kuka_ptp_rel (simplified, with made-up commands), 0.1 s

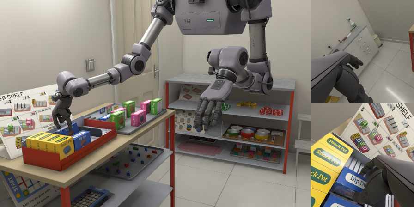R joints 31 6 50 -17 -81 73, 544 -390 131, -17 24 -96, 22 -94 -27, 24, tips 15 19 124, 23 72 126, 5 45 63, -12 42 56, -28 40 51. L joints -13 3 133 2 -82 2, 381 280 269, 0 0 -100, -100 0 0, 96, tips 15 12 123, 26 -105 124, 5 -106 125, -16 -106 122, -40 -102 103. Torso joints 737. Base. Camera 1127 806 558, -67 -70 -25, -72 70 -1

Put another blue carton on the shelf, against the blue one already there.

R: PTP_REL {A1 -0.86, A2 -0.03, A3 0.17, A4 0.39, A5 1.19, A6 0.66}
R: GRIP(8.7)
R: SET_index({index_x 0.0, index_y 1.5, index_z 0.5})
R: SET_ring({ring_x -0.2, ring_y 1.3, ring_z -1.1})
